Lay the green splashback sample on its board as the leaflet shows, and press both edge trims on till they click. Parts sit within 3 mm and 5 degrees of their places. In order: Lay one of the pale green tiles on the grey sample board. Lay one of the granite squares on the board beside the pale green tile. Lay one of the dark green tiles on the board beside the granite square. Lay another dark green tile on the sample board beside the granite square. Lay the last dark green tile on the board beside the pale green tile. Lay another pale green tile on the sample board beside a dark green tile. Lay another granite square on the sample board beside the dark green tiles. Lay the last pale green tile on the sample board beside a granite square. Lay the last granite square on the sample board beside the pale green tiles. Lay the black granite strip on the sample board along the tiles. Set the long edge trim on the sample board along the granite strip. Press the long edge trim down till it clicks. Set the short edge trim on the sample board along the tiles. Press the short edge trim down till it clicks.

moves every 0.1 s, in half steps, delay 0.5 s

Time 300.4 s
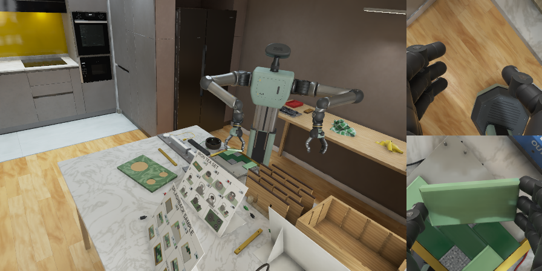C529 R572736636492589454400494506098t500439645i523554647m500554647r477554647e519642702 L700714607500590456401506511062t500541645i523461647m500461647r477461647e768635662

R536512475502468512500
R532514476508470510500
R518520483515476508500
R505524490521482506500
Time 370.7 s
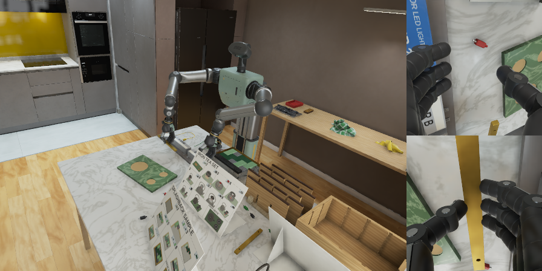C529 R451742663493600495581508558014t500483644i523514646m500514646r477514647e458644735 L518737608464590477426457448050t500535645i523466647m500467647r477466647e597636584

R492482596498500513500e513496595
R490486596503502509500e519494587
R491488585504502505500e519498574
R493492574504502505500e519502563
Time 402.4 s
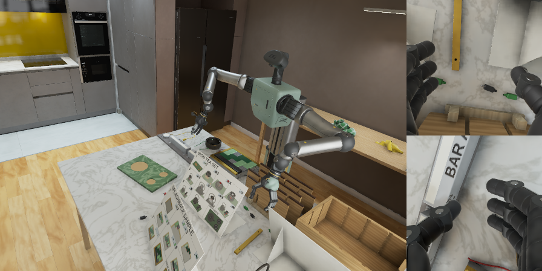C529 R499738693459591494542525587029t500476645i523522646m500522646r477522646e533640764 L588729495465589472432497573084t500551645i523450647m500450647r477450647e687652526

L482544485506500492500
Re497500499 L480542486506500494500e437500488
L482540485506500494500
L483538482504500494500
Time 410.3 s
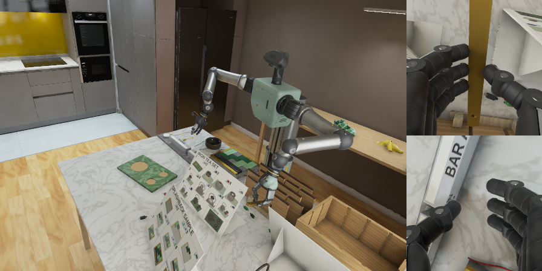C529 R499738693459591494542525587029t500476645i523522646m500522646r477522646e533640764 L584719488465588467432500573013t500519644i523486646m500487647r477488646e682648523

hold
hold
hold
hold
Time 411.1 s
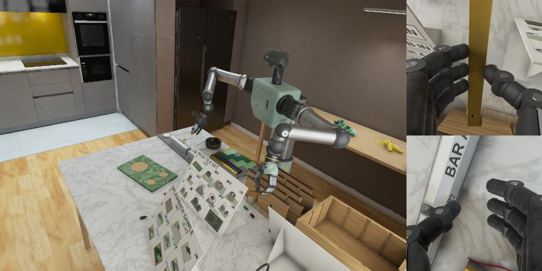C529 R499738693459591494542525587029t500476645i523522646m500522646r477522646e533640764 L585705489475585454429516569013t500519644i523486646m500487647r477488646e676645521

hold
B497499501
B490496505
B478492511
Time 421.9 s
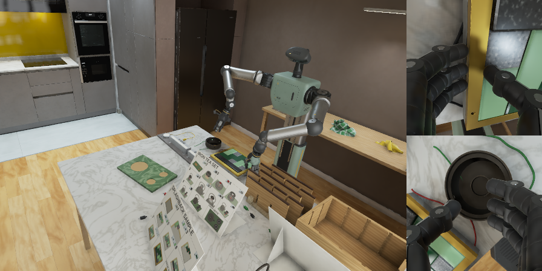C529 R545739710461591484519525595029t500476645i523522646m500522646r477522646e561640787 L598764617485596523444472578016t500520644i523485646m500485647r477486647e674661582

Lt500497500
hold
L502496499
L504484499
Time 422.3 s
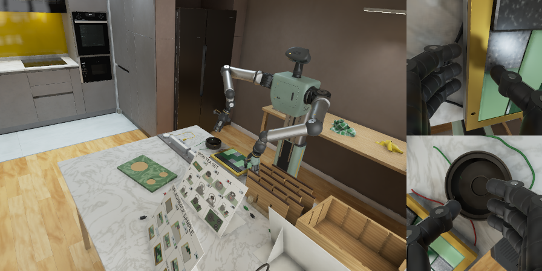C529 R545739710461591484519525595029t500476645i523522646m500522646r477522646e561640787 L598764617485596523444472578032t500527645i523478646m500478647r477478647e674661583

L506470498497500499500
L514472491492498496500
L521484482487496492500
L520492483489496491500
L515494489492496494500
hold
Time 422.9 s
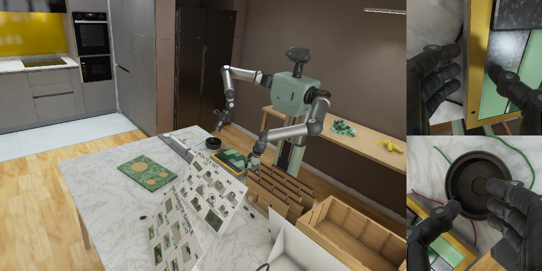C529 R545739710461591484519525595029t500476645i523522646m500522646r477522646e561640787 L598763616485596523444472578030t500525645i523477646m500477647r477477647e674661582

hold
hold
L504510499
L503520497
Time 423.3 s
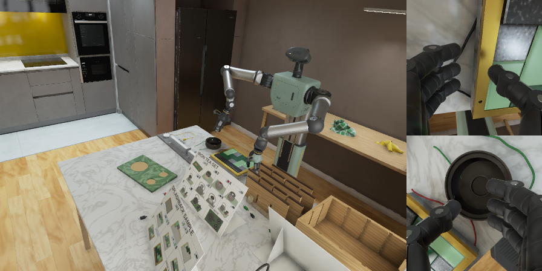C529 R545738710461591484519525595029t500476645i523522646m500522646r477522646e561640787 L601759613489598516441481579030t500525645i523477646m500477647r477477647e674657582

L504520499
L502514499
L503508501
hold
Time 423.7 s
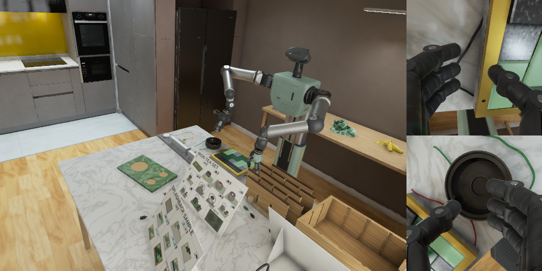C529 R545738710461591484519525595029t500476645i523522646m500522646r477522646e561640787 L602759613490598514440482578030t500525645i523477646m500477647r477477647e674657582

hold
hold
hold
L502504499
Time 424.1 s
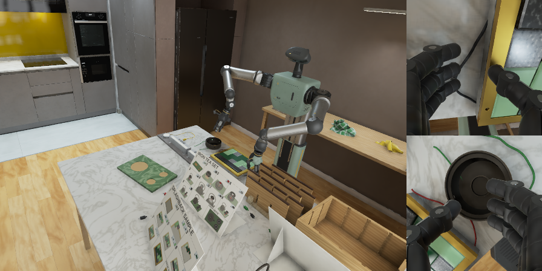C529 R545739710461591484519525595029t500476645i523522646m500522646r477522646e561640787 L602763612490598514440483578030t500525645i523477646m500477647r477477647e674659582

L502510499
L504514501
L504516499t500501501
L506518498
L504518499
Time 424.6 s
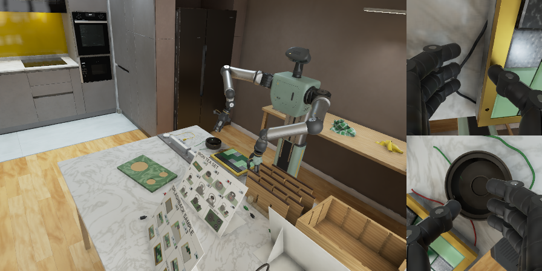C529 R545738710461591484519525595029t500476645i523522646m500522646r477522646e561640787 L602763612489598514440482578030t500525645i523477646m500477647r477477647e674659582

L506520498t500502502
hold
L506520498496500495500
Lt500503503
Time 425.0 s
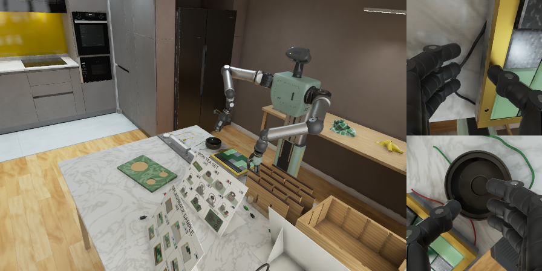C529 R545738710461591484519525595029t500476645i523522646m500522646r477522646e561640787 L602764612488598515441481578029t500524644i523477646m500477647r477477647e674659582

hold
hold
L501500504t500506503i500498500m500498500r500498500
L497478509t500510502i500495500m500495500r500494500
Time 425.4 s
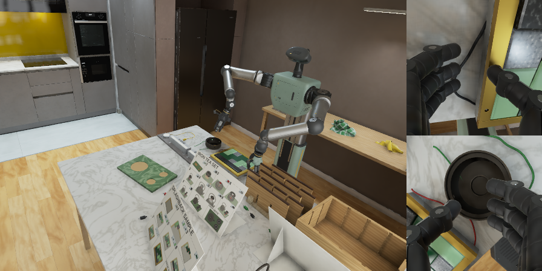C529 R545738710461591484519525595029t500476645i523522646m500522646r477522646e561640787 L602764612488598516441480578029t500524644i523477646m500477647r477477647e674660582

L492452520494500500500t500514501i500492500m500491500r500491500
L490430527491500503500t500511499i500490500m500489500r500490500
L493424542484500510500t500510498i500489500m500489500r500489500
L489420556477500514500t500509499i500488500m500489500r500489500
L490420558476500517500t500510499i500488500m500489500r500488500
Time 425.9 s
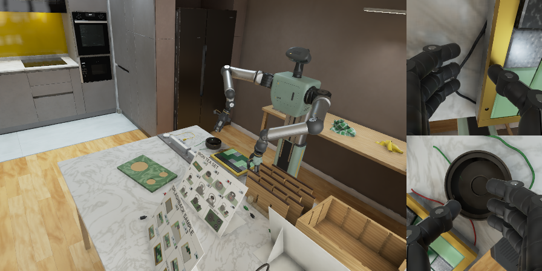C529 R545739710461591484519525595029t500476645i523522646m500522646r477522646e561640787 L602763613489598515440482578032t500526646i523476647m500476647r477476647e674659582

L491420556480500517500t500511500i500488500m500488500r500488500
L495418554487500517500t500512500i500488500m500488500r500488500e473452515
L499414553491500516500t500512500i500488500m500488500r500488500e474428517
L505414551497500516500t500512500i500489500m500488500r500489500e482424517
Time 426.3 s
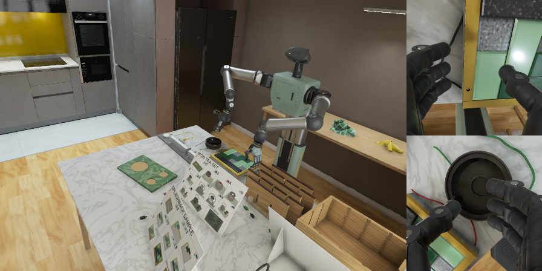C529 R545738710461591484519525595029t500476645i523522646m500522646r477522646e561640788 L599749620484599506441486580057t500539646i523464647m500464647r477464647e672653582

L508416548499502515500t500513500i500489500m500489500r500489500e491420518
L508424542500502513500t500514499i500489499m500489499r500489499e495432516
L506434536501500510500t500511499i500491499m500491499r500491499e498450513
L505450526503500508500i500495500
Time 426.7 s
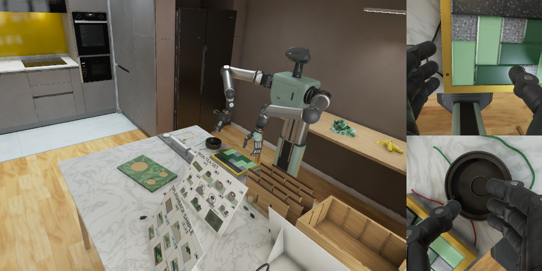C529 R545739710462591484519525595029t500476645i523522646m500522646r477522646e561640787 L597730632471595493443488581083t500551646i523450647m500450647r477450647e667643585

L504466518502500506500t500503500
L503482509t500501500
L503494503
hold
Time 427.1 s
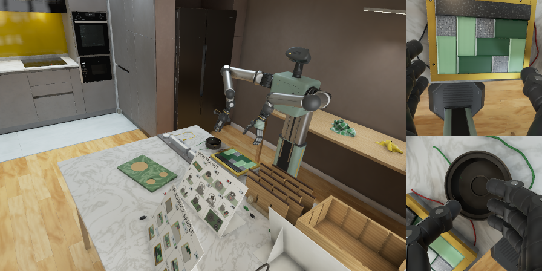C529 R545738710461591484519525595029t500476645i523522646m500522646r477522646e561640787 L598713642461592492445483582112t500566645i523436647m500436647r477436647e664626589

hold
hold
hold
hold
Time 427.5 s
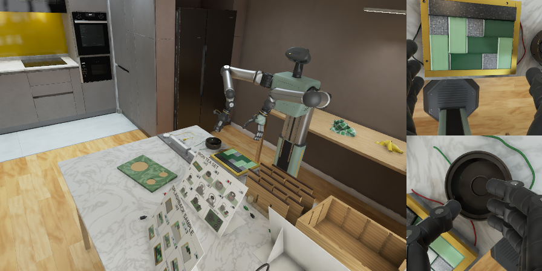C529 R545738710461591484519525595029t500476645i523522646m500522646r477522646e561640787 L598707646458590493445481581120t500570645i523432647m500432646r477432646e664621590

hold
hold
hold
hold
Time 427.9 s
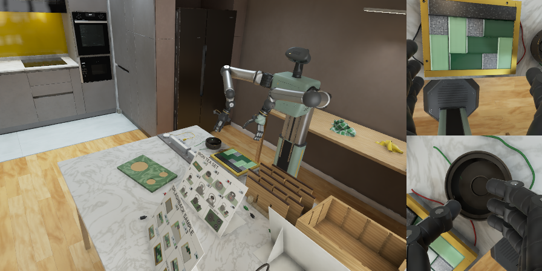C529 R545738710461591484519525595029t500476645i523522646m500522646r477522646e561640787 L598707646458590493445481582120t500570645i523432647m500432646r477432646e664621590

hold
hold
hold
hold
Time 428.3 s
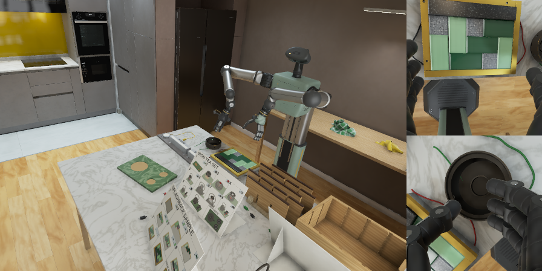C529 R545738710461591484519525595029t500476645i523522646m500522646r477522646e561640787 L598707646458590493445481582120t500570645i523432647m500432646r477432646e664621590

done
